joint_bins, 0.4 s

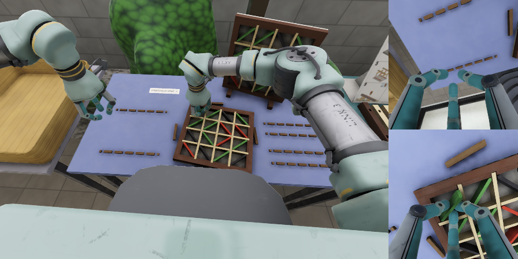R joints 85 2 -108 70 -122 90 12, 552 12 37, 8 -11 -99, -84 -54 -1, 10, tips 0 -16 147, 8 6 148, -11 7 147. L joints 98 65 -98 119 -121 106 -57, 414 328 176, 0 0 -100, 21 -98 0, 21, tips 0 18 147, 17 -9 147, -16 -9 147. Torso joints 378. Base. Camera 96 7 599, 54 4 -84, 7 -100 0

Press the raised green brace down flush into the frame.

128 128 128 128 128 128 128 34 128 149 116 106 115 107 154 114 108 128 128 128 128 128 128 128 37 128 128 128 128 128 128 128 128 128 128 128 128 128
